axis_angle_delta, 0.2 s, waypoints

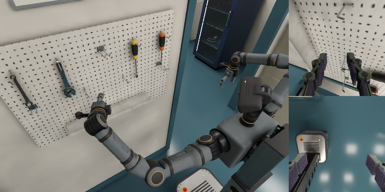R 402 -336 -18, 0 0 -100, 0 -100 0, 106. L 474 567 220, 84 -40 -36, 37 -6 93, 40. Camera -156 715 829, 62 -38 -69, -52 -85 0

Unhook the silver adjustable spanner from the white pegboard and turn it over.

right position: 0.0 0.0 0.0
left position: 1.2 1.2 0.7; rotation: -0.97 -0.07 0.25 12.1
